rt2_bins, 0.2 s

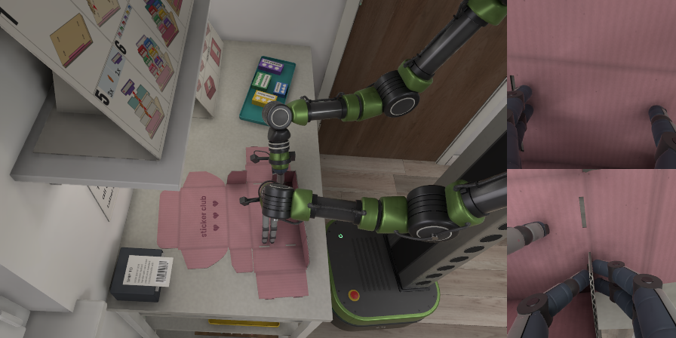R 514 -106 833, -12 -3 -99, 1 -100 3, 0, tips 0 -8 145, 12 8 147, -12 8 146. L 567 20 816, 1 1 -100, 0 -100 -1, 126, tips 0 75 146, 12 -74 147, -12 -74 146. Base. Camera 712 508 1823, -10 -55 -83, -99 8 7

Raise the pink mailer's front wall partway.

0 128 128 128 128 128 128 248 128 125 129 128 132 128 128 131 128 128 128 128 128 128 128 17 128 128 128 128 128 128 128 128 128 128 128 128
